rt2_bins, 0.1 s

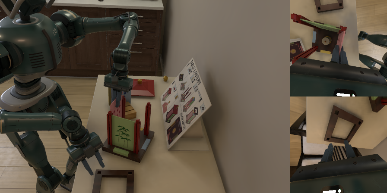R 554 -245 126, 38 6 -93, 39 89 22, 36. L 468 17 213, 3 -24 -97, -99 -13 0, 2. Base. Camera 981 -742 895, -37 73 -57, 88 48 5

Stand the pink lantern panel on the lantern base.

0 128 128 128 128 128 128 171 128 128 119 128 128 128 254 128 128 128
